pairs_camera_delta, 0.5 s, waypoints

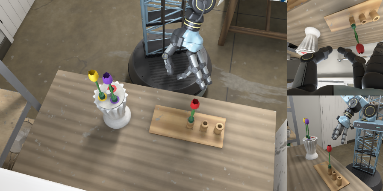R 123 -88 1037, -23 83 51, 82 45 -36, 15, tips 0 -20 175, 30 123 158, 0 18 177, -30 123 159. Camera 1152, -6 -46 -88

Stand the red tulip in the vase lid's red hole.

position x=+90 y=+63 z=+50 rotation rx=-0.1 ry=-3.8 rz=-7.6 grip=+2 thumb thumb_x=+0 thumb_y=-1 thumb_z=+1 index index_x=+0 index_y=+1 index_z=-1 middle middle_x=+0 middle_y=+1 middle_z=+1 ring ring_x=+0 ring_y=+4 ring_z=-3
